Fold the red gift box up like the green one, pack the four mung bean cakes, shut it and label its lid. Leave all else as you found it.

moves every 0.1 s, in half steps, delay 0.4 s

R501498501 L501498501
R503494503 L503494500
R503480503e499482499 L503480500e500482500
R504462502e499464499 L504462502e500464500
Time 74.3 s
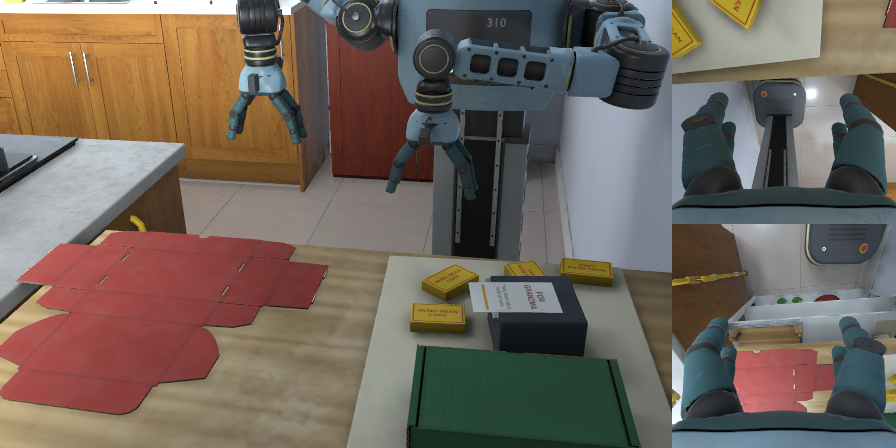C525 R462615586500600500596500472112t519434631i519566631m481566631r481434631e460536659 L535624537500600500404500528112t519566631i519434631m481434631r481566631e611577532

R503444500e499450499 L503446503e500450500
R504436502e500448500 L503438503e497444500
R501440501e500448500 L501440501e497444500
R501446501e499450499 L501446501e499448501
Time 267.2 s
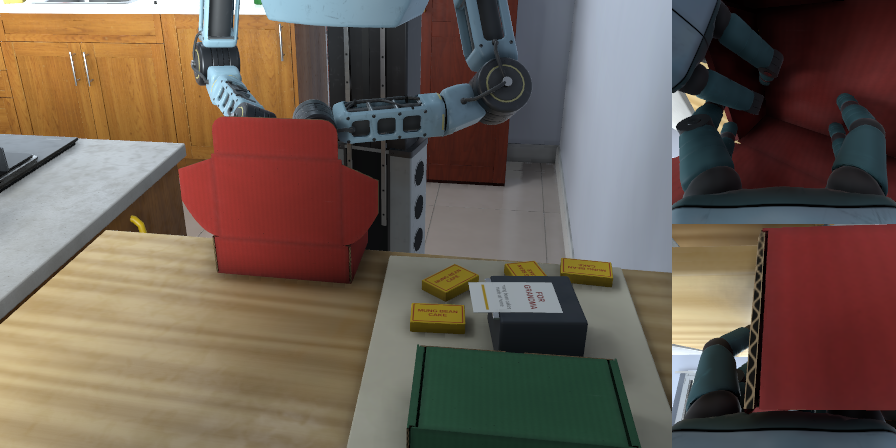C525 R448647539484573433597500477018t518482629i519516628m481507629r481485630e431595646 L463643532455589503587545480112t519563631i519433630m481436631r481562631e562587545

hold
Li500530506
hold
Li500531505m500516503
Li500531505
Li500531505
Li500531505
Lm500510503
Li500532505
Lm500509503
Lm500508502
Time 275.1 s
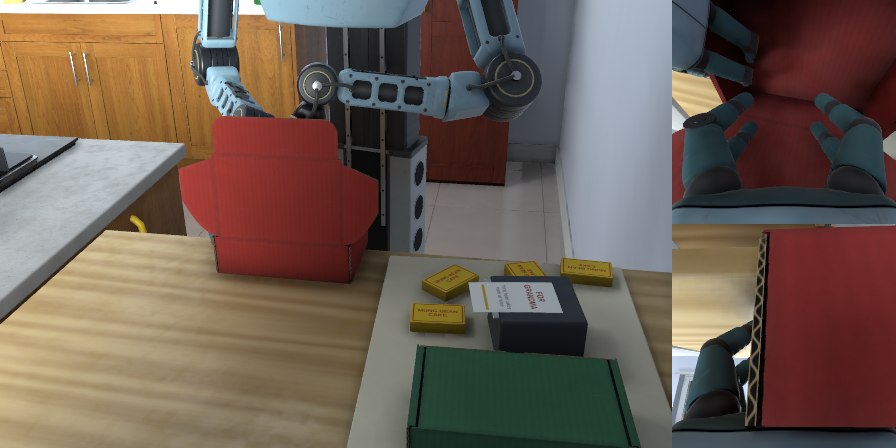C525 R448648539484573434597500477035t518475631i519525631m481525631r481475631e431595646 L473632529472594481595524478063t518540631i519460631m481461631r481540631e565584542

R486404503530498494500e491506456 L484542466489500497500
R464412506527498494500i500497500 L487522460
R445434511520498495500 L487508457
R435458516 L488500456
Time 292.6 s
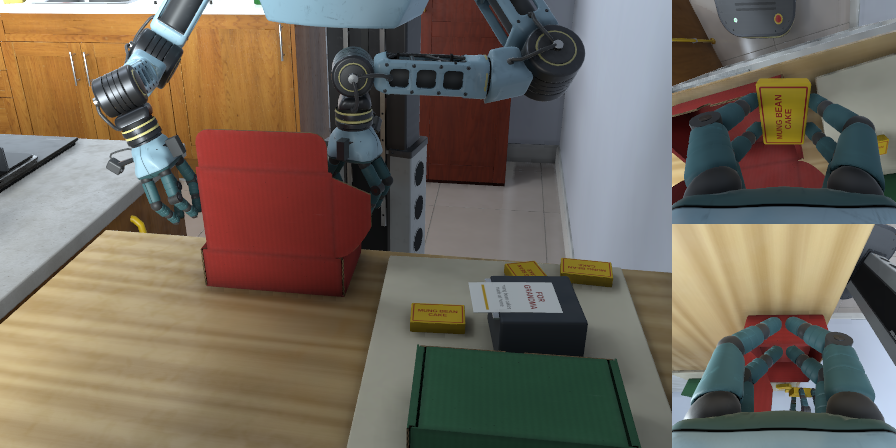C525 R431630533537593492521500598003t518490631i519509631m481510631r481491631e406584614 L500629532500600500589500455045t518530631i519469631m481469631r481531631e579573537

L398504492500480503500
L435520487500488503500
L469540485499494501500
L492558483
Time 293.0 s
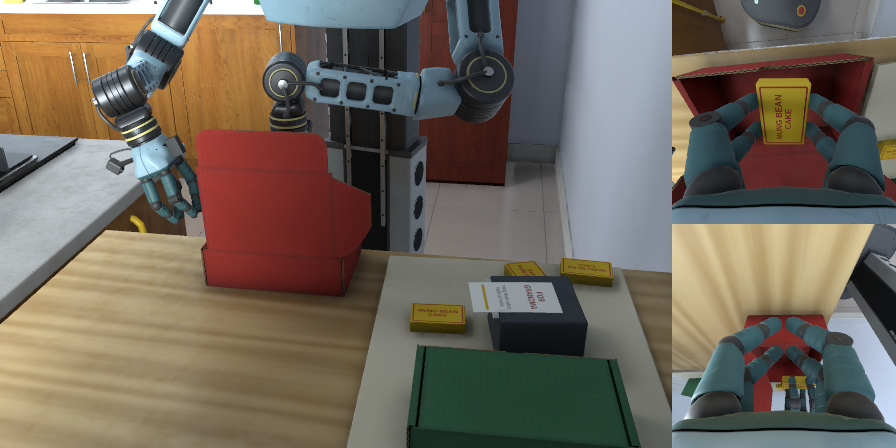C525 R431630533537593492521500598003t518490631i519509631m481510631r481491631e407584614 L474629531501600500596499472045t518530631i519469631m481469631r481531631e553581536

L502566484
L503570489
L504568496
L503556500
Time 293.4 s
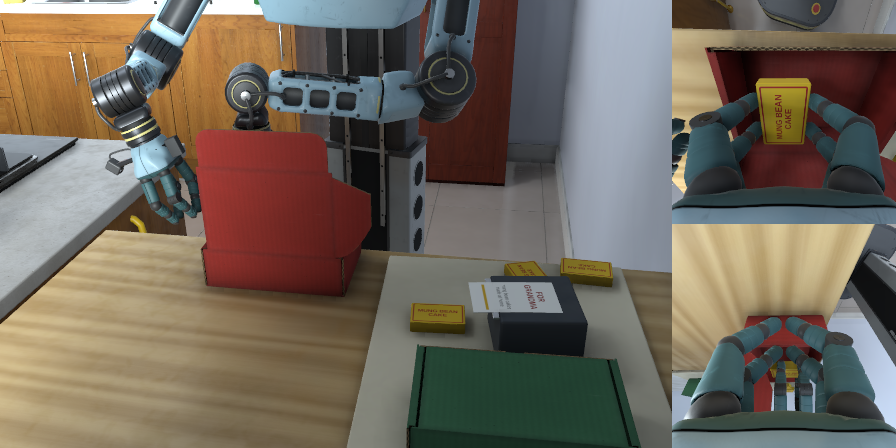C525 R430630533537593492521500598003t518490631i519509631m481510631r481491631e407584614 L463634529501600500598499479045t518530631i519469631m481469631r481531631e539582537

L503542500
L503522500
hold
hold
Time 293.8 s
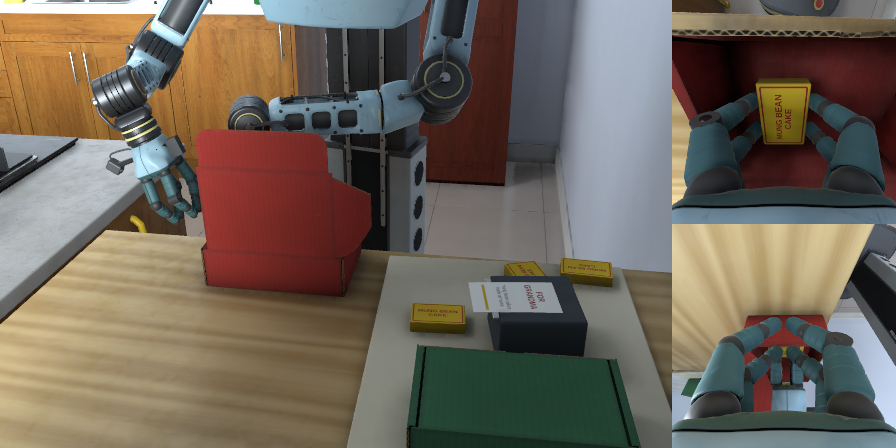C525 R430630533537593492521500598003t518490631i519509631m481510631r481491631e407584614 L463646528500600500598500479045t518530631i519469631m481469631r481531631e538583539

hold
hold
hold
hold
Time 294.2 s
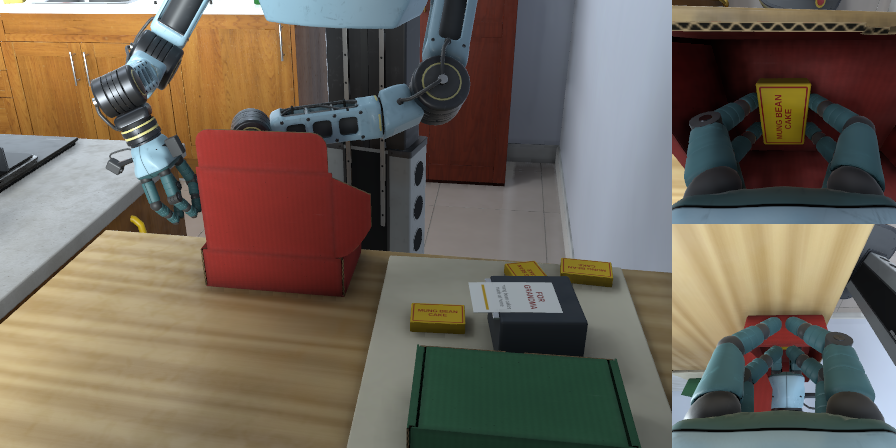C525 R430630533537593492521500598003t518490631i519509631m481510631r481491631e407584614 L463650528500600500598500479045t518530631i519469631m481469631r481531631e537584541

L504500502
hold
hold
L501498501
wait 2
Lt500495499i500509498m500509498r500492498
Lt500501500i500501500m500501500r500501500
Lt500502500i500498500m500498500r500502500
Lt500504500i500496500m500496500r500504500
L501498501t500508500i500491500m500491500r500508500
Lt500509500i500491500m500491500r500508500
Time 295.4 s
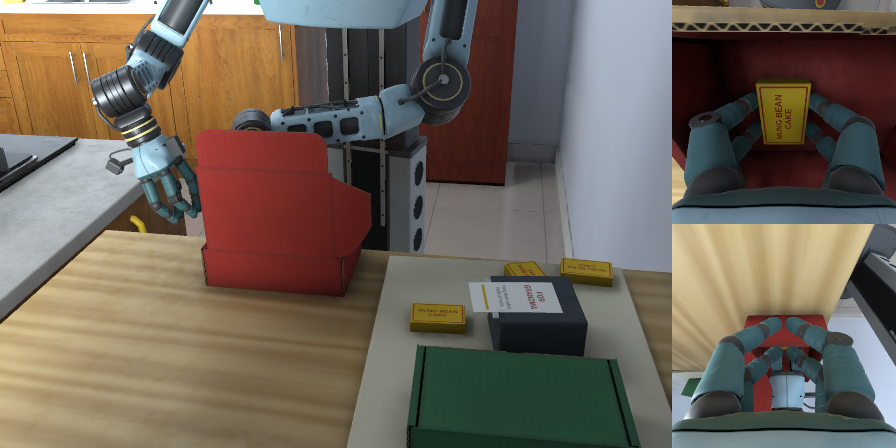C525 R430630533537593492521500598003t518490631i519509631m481510631r481491631e407584614 L463651528500600500598500479046t518531631i519469631m481469631r481531631e538584541

Lt500505500i500495500m500494500r500505500
Lm500498500
hold
L501498501
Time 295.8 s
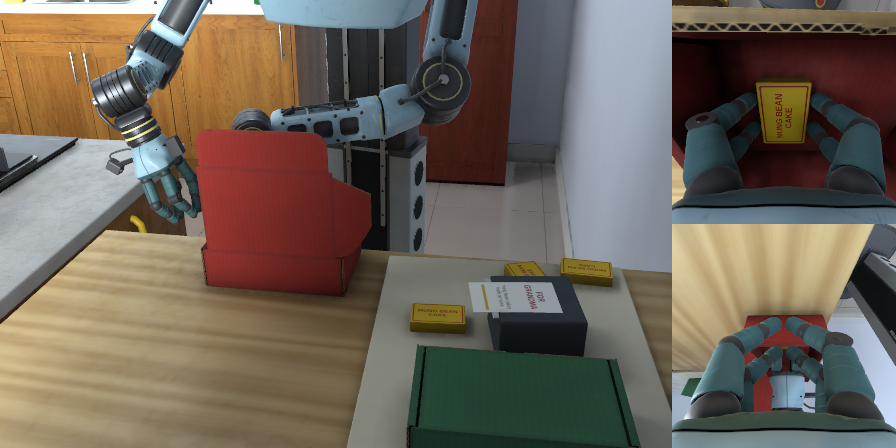C525 R430630533537593492521500598003t518490631i519509631m481510631r481491631e407584614 L463650528500600500598500479058t518537631i519463631m481463631r481537631e538584541

L501484501
L503458503
L504436510
L507424519
L515422527500502500500
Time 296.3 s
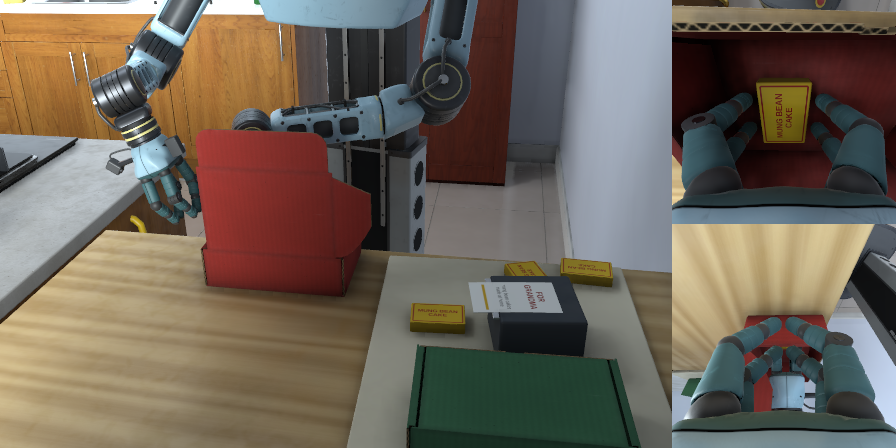C525 R430630533537593492521500598003t518490631i519509631m481510631r481491631e407584614 L463650528500600500598500479065t518540631i519459631m481460631r481540631e538584541

L529428528500508500500
L556442521500518500500
L590464513500532500500
L619480505500544500500
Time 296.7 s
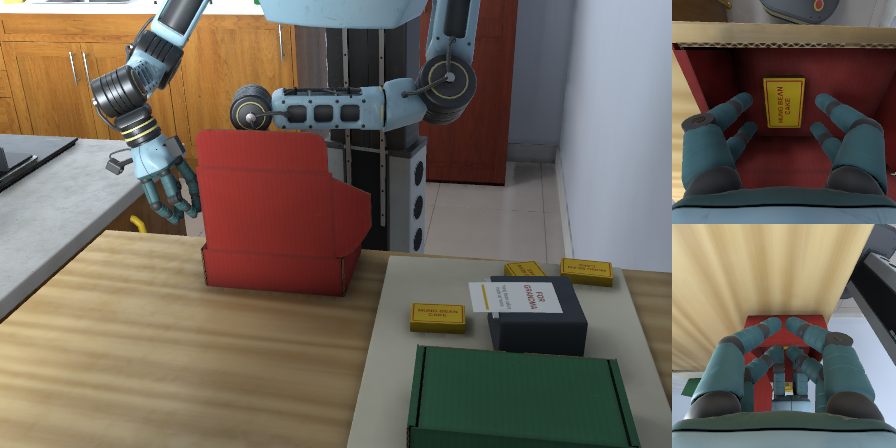C525 R430630533537593492521500598003t518490631i519509631m481510631r481491631e407584614 L463639530500600500598500479065t518540631i519460631m481460631r481540631e539583539

L636490503500550497500
L641492500500552497500
L643494502500552497500
L641494500501552499500
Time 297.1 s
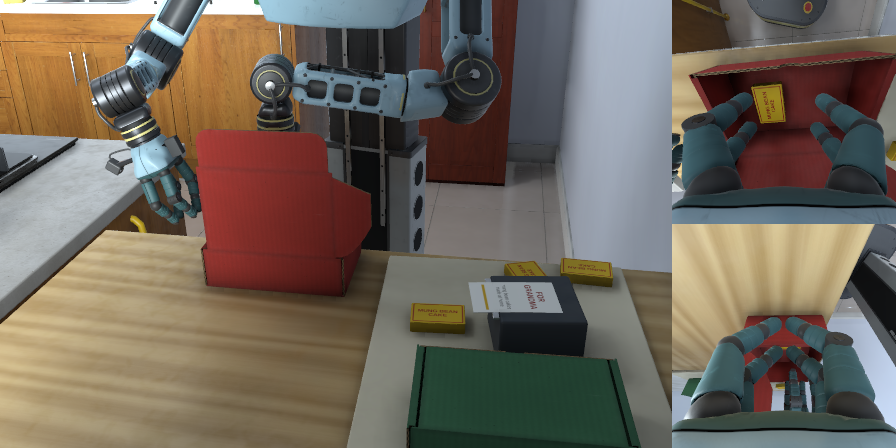C525 R430630533537593492521500598003t518490631i519509631m481510631r481491631e407584614 L474630533499600499594501467065t518540631i519460631m481460631r481540631e548582537

L639492497501552499500
L628494483500552497500
L606494460500554497500
L577496430500554497500
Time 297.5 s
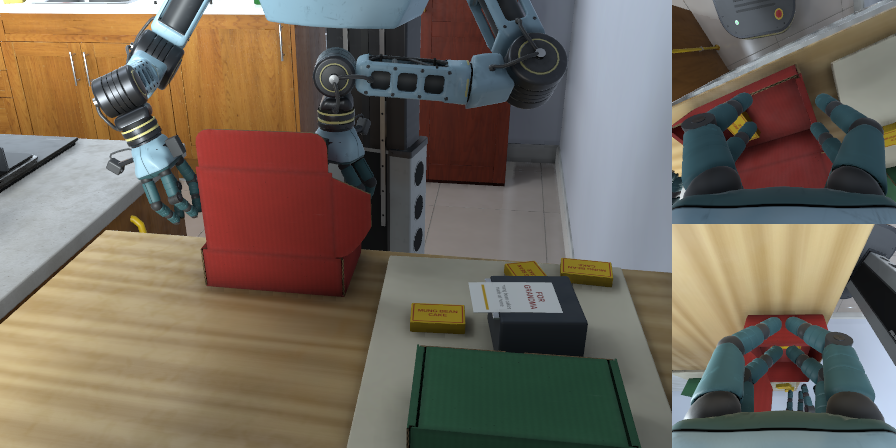C525 R431630533537593492521500598003t518490631i519509631m481510631r481491631e407584614 L499628533499600499579501439065t518540631i519460631m481460631r481540631e573576535

L549498398501552499500
L531498376500550500500
L523498368499550499500
L520498365499552499500
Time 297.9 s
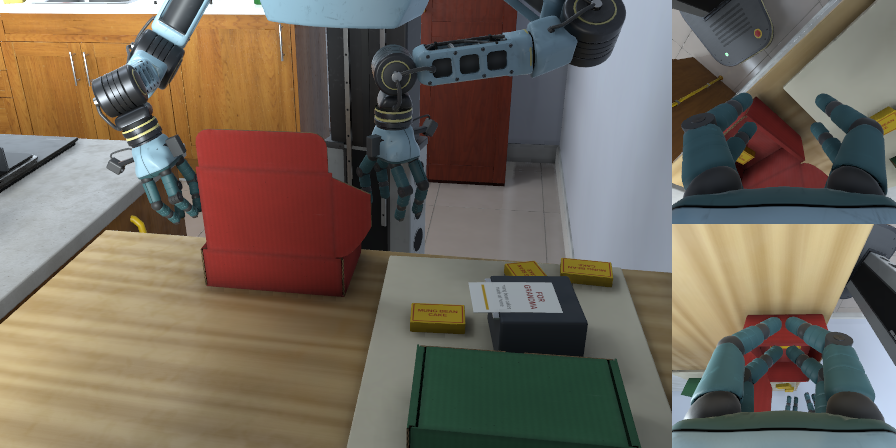C525 R431630533537593492521500598003t518490631i519509631m481510631r481491631e407584614 L518628530499600500559500419065t518540631i519460631m481460631r481540631e594560538

L520498365499552499500
L518500369497552500500
L518504375497550500500
L515522397497540500500
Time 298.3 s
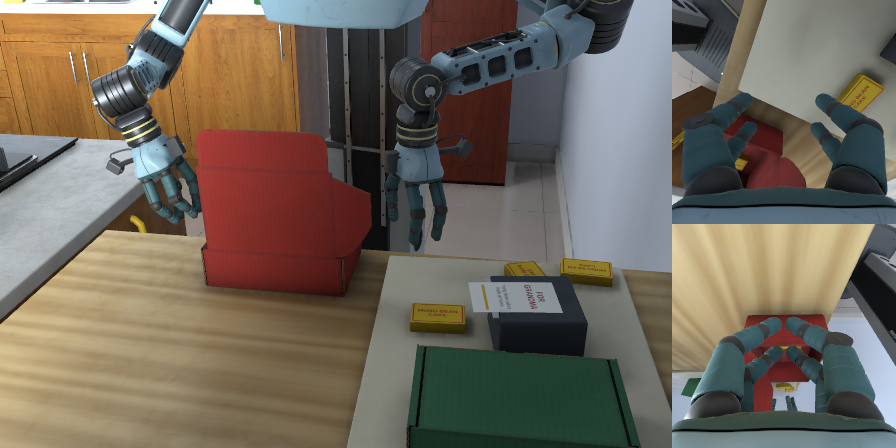C525 R431630533537593492521500598003t518490631i519509631m481510631r481491631e407584614 L526627506499600501526501404065t518540631i519460631m481460631r481540631e595555536

L509552434497526500500
L504558469497514500500
L502540490
hold
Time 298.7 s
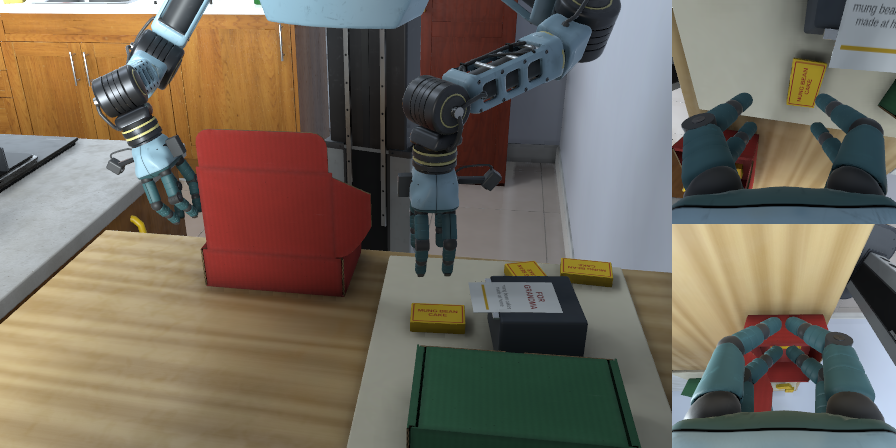C525 R431630533537593492521500598003t518490631i519509631m481510631r481491631e407584614 L530628482499600501495501400065t518540631i519460631m481460631r481540631e588557531

L500504503
hold
hold
hold
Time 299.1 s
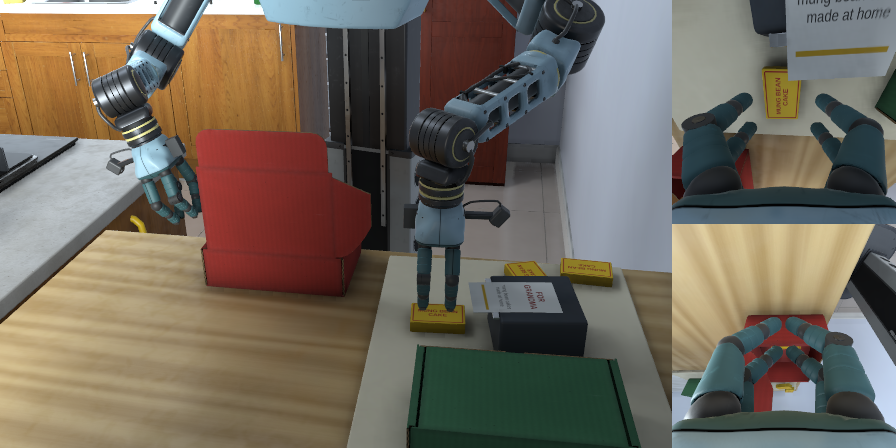C525 R431630533537593492521500598003t518490631i519509631m481510631r481491631e407584614 L530636476499600501486501401065t518540631i519460631m481460631r481540631e582560528

hold
L498498504
hold
L498498504
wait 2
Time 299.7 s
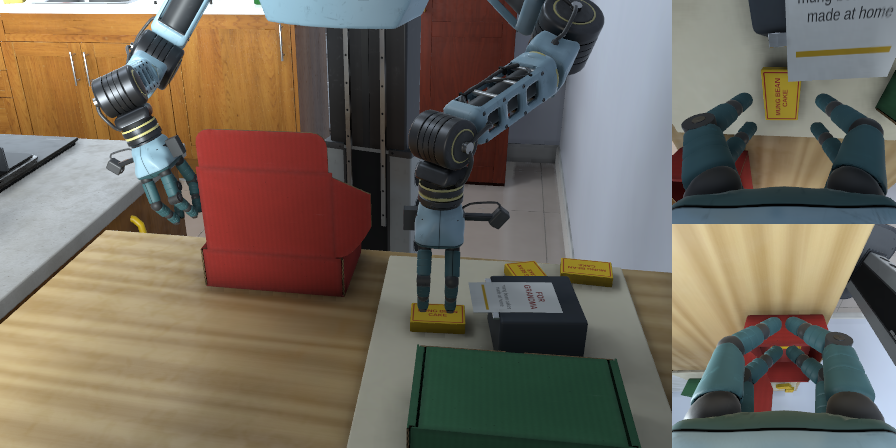C525 R431630533537593492521500598003t518490631i519509631m481510631r481491631e407584614 L530637476499600501487501401065t518540631i519460631m481460631r481540631e582561529

L503518506499500499500
L505536509
L505548509
L503546506
L503540503
L500532503
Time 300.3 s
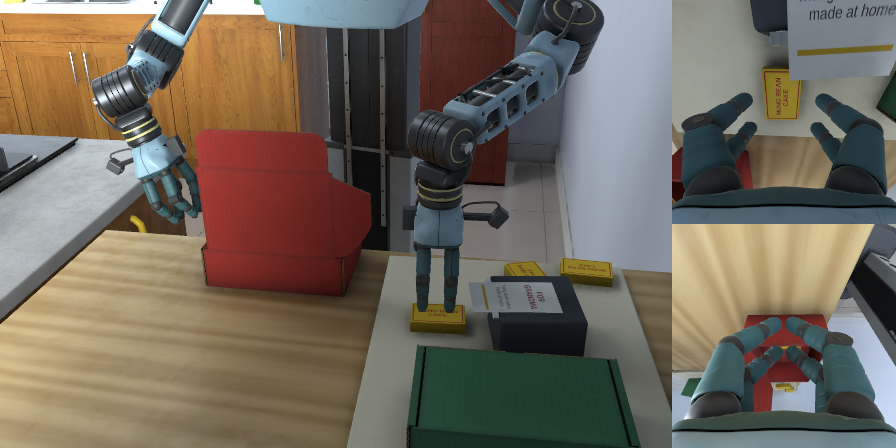C525 R431630533537593492521500598003t518490631i519509631m481510631r481491631e407584614 L530637476500600500487500401065t518540631i519460631m481460631r481540631e582561529

L500518503
hold
hold
hold
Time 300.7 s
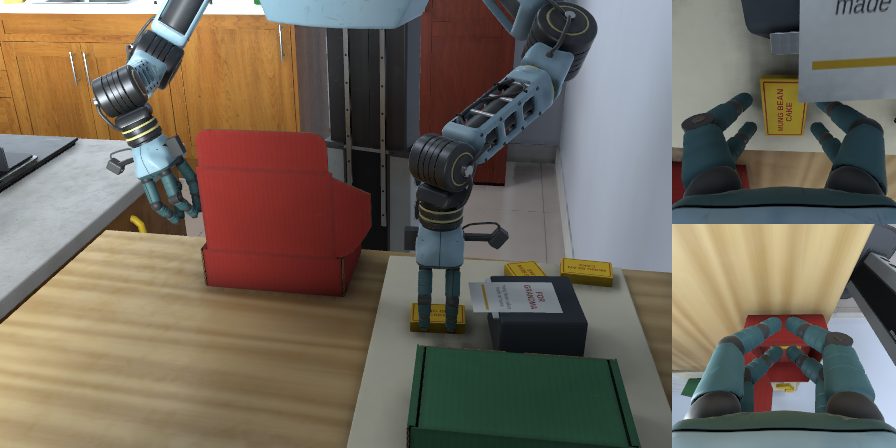C525 R431630533537593492521500598003t518490631i519509631m481510631r481491631e407584614 L531646477500600500487500401065t518540631i519460631m481460631r481540631e580564529

Lt500495500i500505500m500505500r500495500
hold
Lt500495500i500505500m500505500r500495500
L500500503t500495500i500505500m500505500r500495500
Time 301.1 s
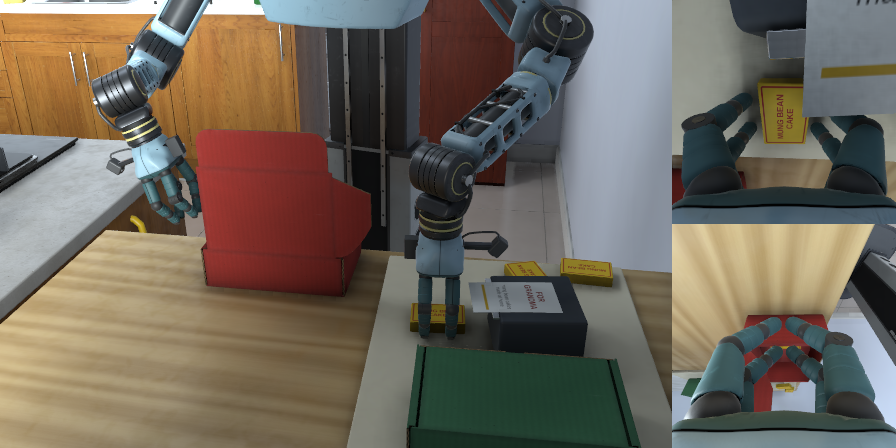C525 R431630533537593492521500598003t518490631i519509631m481510631r481491631e407584614 L531648477500600500487500401065t518540631i519460631m481460631r481540631e579565530

Lt500495500i500505500m500505500r500495500
Lt500495500i500505500m500505500r500495500
Lt500499500i500505500m500505500r500495500
Lt500498500i500504500r500497500
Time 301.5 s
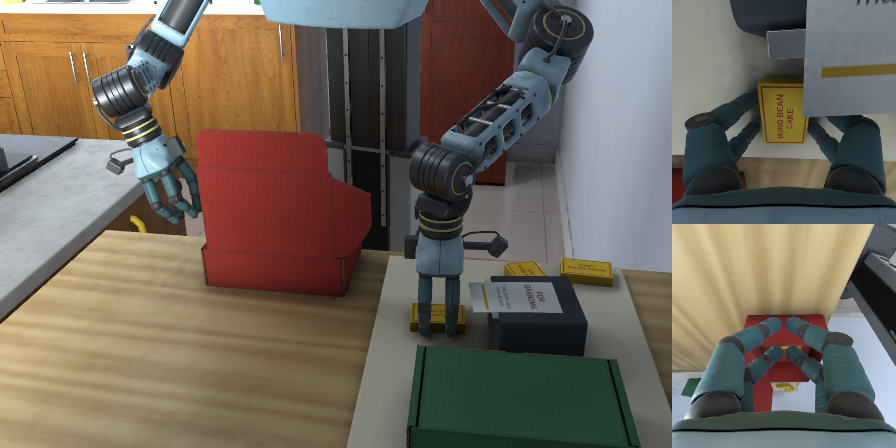C525 R431630533537593492521500598003t518490631i519509631m481510631r481491631e407584614 L531648477500600500487500401055t518535631i519464631m481464631r481536631e579565530

Lt500494499i500510498m500510498r500490498
Lt500489498i500516497m500516497r500484497
Lt500488498i500517496m500517496r500482496
hold
Lt500490498
hold
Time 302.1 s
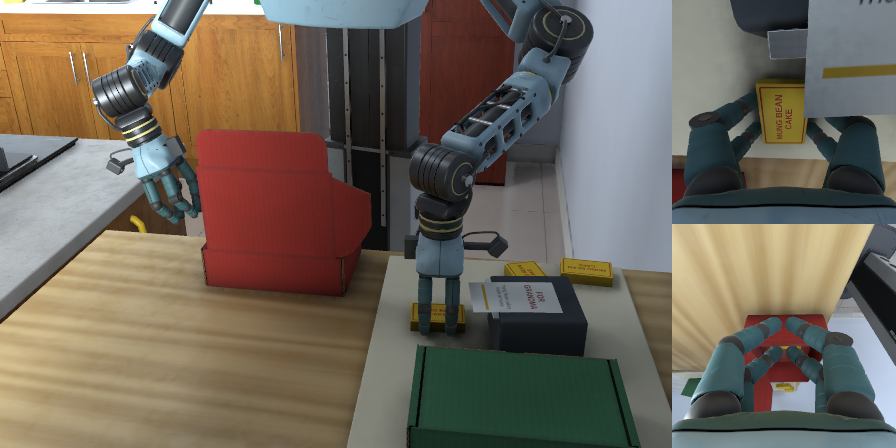C525 R431630533537593492521500598003t518490631i519509631m481510631r481491631e407584614 L531649477500600500487500401047t518531631i519468631m481469631r481531631e579565530

hold
L500480503
L500460503
L500424503
L500400506500498500500
L497402525500490500500e535458499
L492422555500478500500
L487452590501462499500
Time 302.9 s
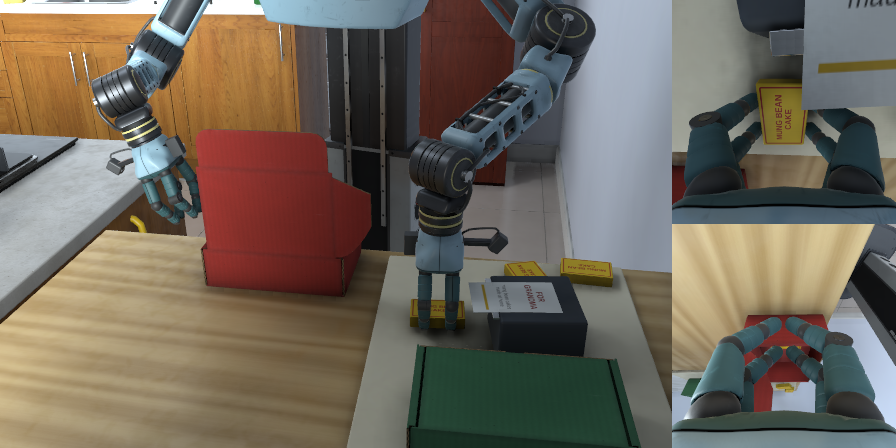C525 R431630533537593492521500598003t518490631i519509631m481510631r481491631e407584614 L531646477500600500486500401045t518530631i519469631m481469631r481530631e580564530

L482476617501450499500
L480492633503442500500
L477498638501440501500
L479500640501438501500
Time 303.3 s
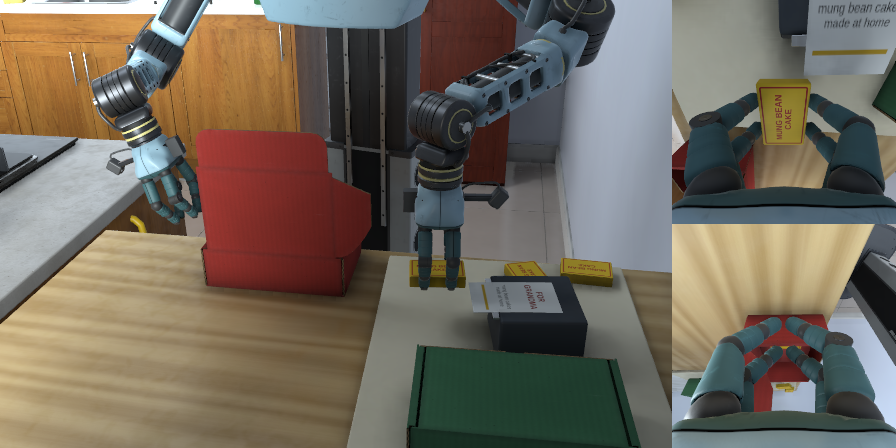C525 R431630533537593492521500598003t518490631i519509631m481510631r481491631e407584614 L530630481500600499492499400045t518530631i519469631m481469631r481530631e587557530

L476500639503438500500
L470500634503438500500
L461500621503440500500
L436502592503440500500
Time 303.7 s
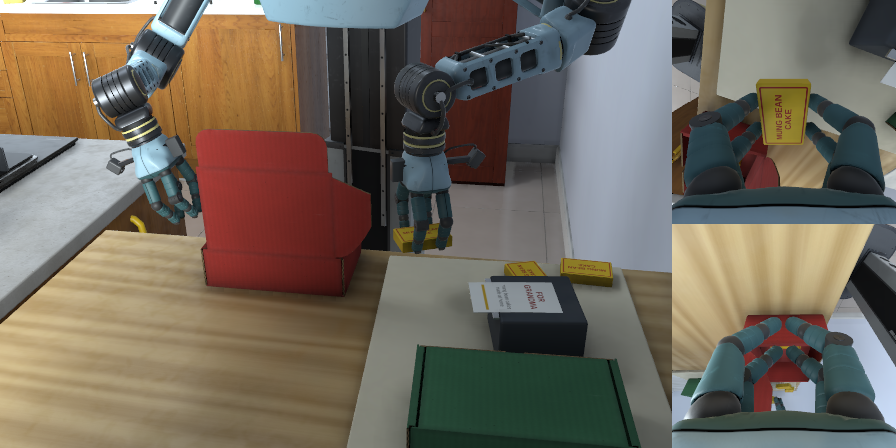C525 R431630533537593492521500598003t518490631i519509631m481510631r481491631e407584614 L528627499501600499520499402045t518530631i519469631m481469631r481530631e594555535

L411504560503440500500
L386504531501438501500
L372504514501440501500
L367506497500440500500
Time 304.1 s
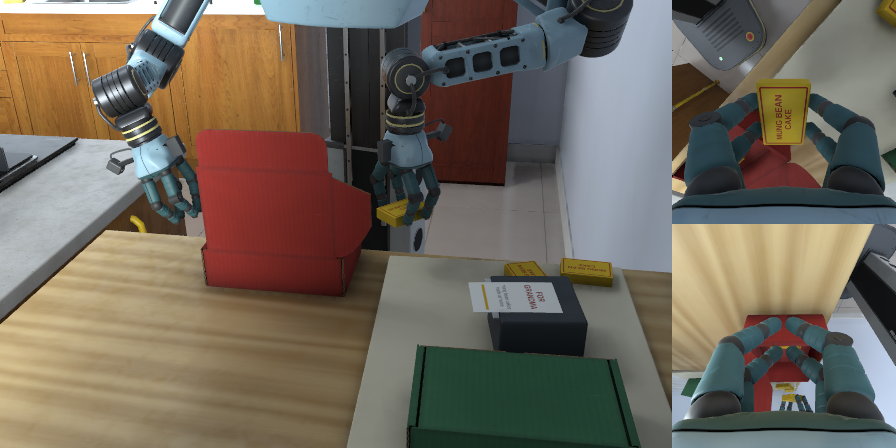C525 R431630533537593492521500598003t518490631i519509631m481510631r481491631e407584614 L522627525501600499559499419045t518530631i519469631m481469631r481530631e596557538

L374506484500442500500
L399506475499452501500
L427508470499464501500
L461526471499480501500
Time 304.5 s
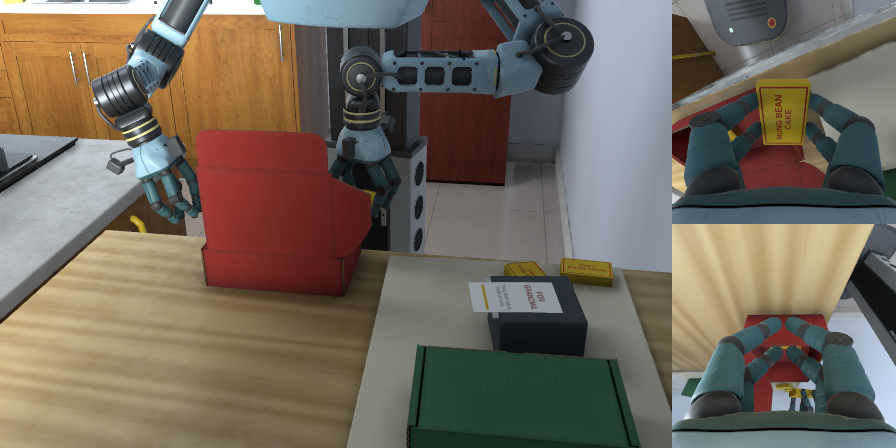C525 R431630533537593492521500598003t518490631i519509631m481510631r481491631e407584614 L504628532501600500585500447045t518530631i519469631m481469631r481530631e580573536

L482544476
L496560482
L500566486
L502566493
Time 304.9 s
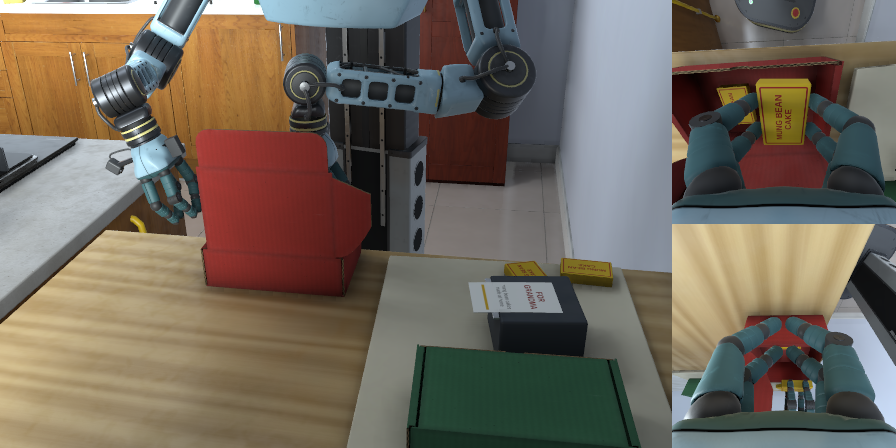C525 R430630533537593492521500598003t518490631i519509631m481510631r481491631e407584614 L484630529501600501597499475045t518530631i519469631m481469631r481530631e560580535

L502562496499500501500
L503552500
L504540502
L503522503
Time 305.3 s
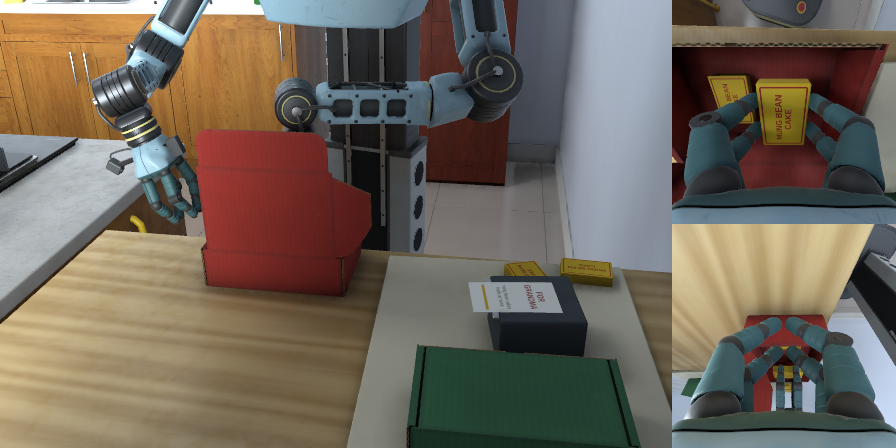C525 R431630533537593492521500598003t518490631i519509631m481510631r481491631e407584614 L482639525501600501598499479045t518530631i519469631m481469631r481530631e556582537

L501508501
hold
hold
hold
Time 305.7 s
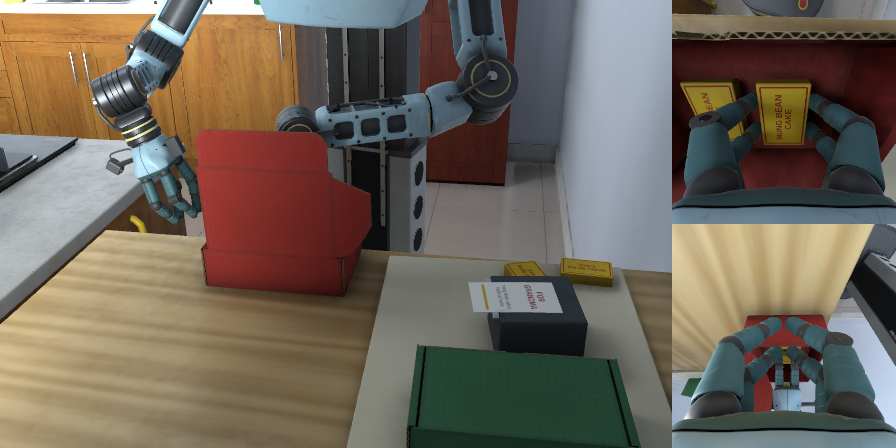C525 R431630533537593492521500598003t518490631i519509631m481510631r481491631e407584614 L482649524501600501598499479045t518530631i519469631m481469631r481530631e556583539

hold
hold
L503498500
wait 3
Lt500495500i500508499m500508499r500492499
Lt500501500i500501500m500501500r500501500
Lt500502500i500498500m500498500r500502500
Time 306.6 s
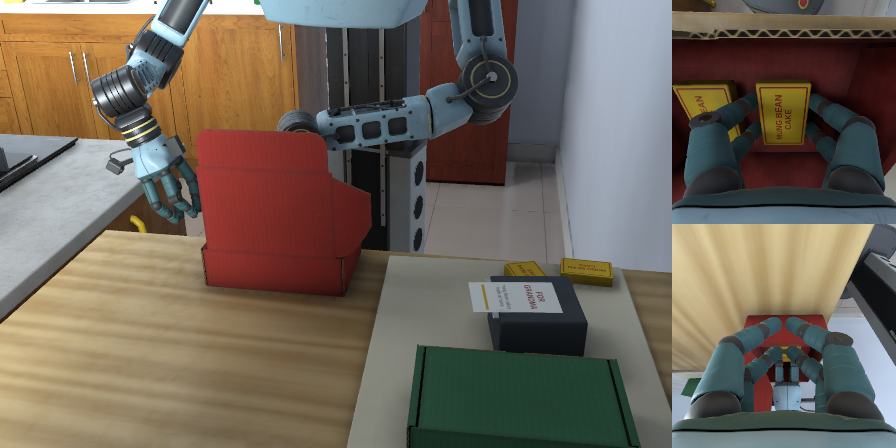C525 R431630533537593492521500598003t518490631i519509631m481510631r481491631e407584614 L482651524501600500598499479045t518530631i519469631m481469631r481530631e556584539

Lt500504500i500496500m500496500r500504500
Lt500508500i500491500m500491500r500508500
Lt500508500i500491500r500508500
Lt500505500i500495500m500495500r500505500
L501498501
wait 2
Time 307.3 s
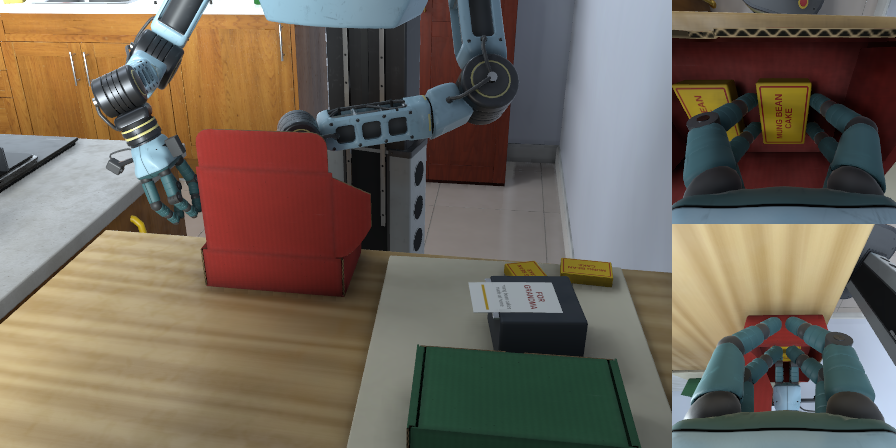C525 R431630533537593492521500598003t518490631i519509631m481510631r481491631e407584614 L482651524501600500598499479054t518535631i519465631m481465631r481535631e556584539

L501482504
L501454504
L503430511
L505418520
L516418531500498500500
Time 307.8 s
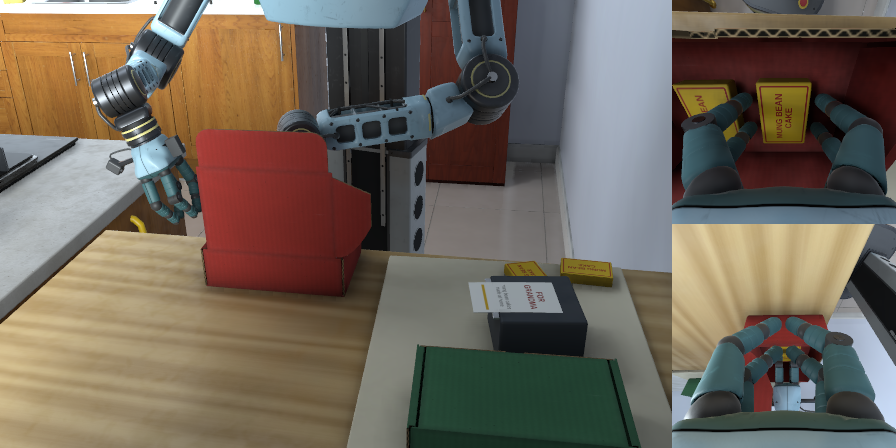C525 R431630533537593492521500598003t518490631i519509631m481510631r481491631e407584614 L482650524501600500598499479065t518540631i519459631m481460631r481540631e556584539

L534426539500496500500e536486491
L566444537501492499500
L601464531501490499500
L627480520501486499500
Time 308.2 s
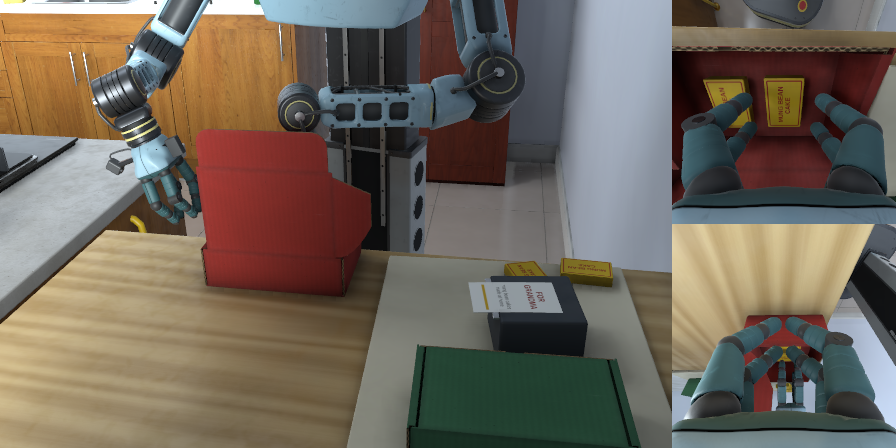C525 R431630533537593492521500598003t518490631i519509631m481510631r481491631e407584614 L482638526500600500598500479065t518540631i519459631m481460631r481540631e558582537

L641490512501486499500
L644492500501484499500
L643494488501484499500
L638496471501484499500
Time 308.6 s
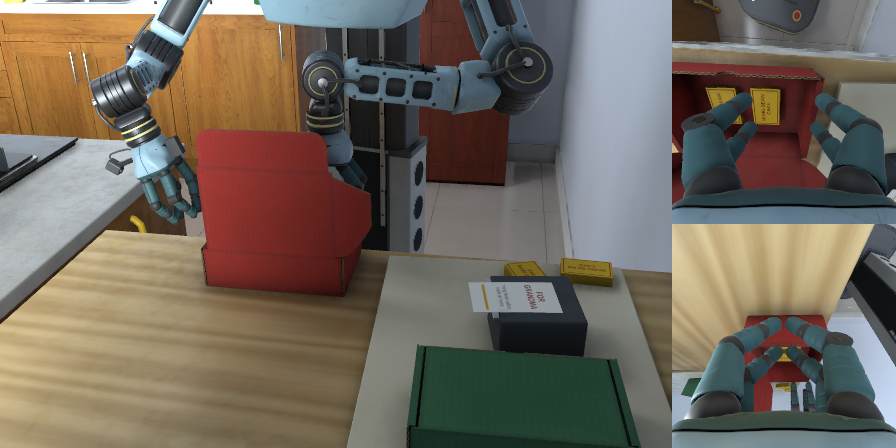C525 R430630533537593492521500598003t518490631i519509631m481510631r481491631e407584614 L495629532500600500599500484065t518540631i519459631m481460631r481540631e568579537

L631498452500486497500
L624498436500486497500
L622498428499484499500
L621498423500484500500
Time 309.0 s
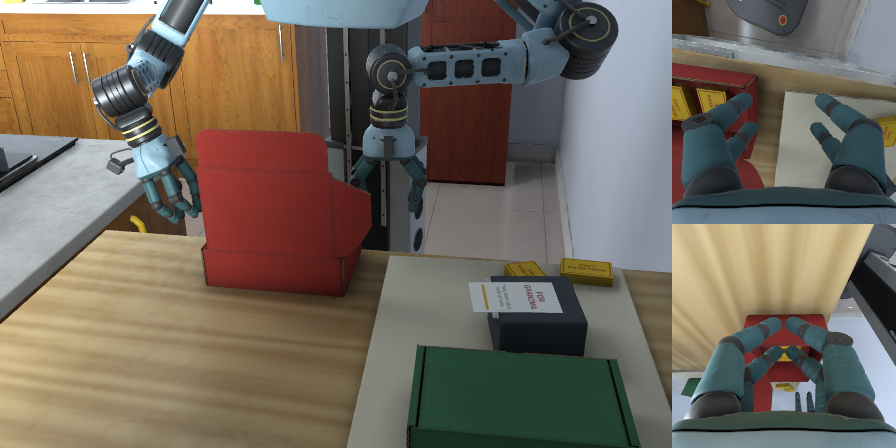C525 R431630533537593492521500598003t518490631i519509631m481510631r481491631e407584614 L520628531500600500600500493065t518540631i519459631m481460631r481540631e593566541

L621498423500484500500
L619500425499484499500
L616502428499486499500
L596520441499488499500
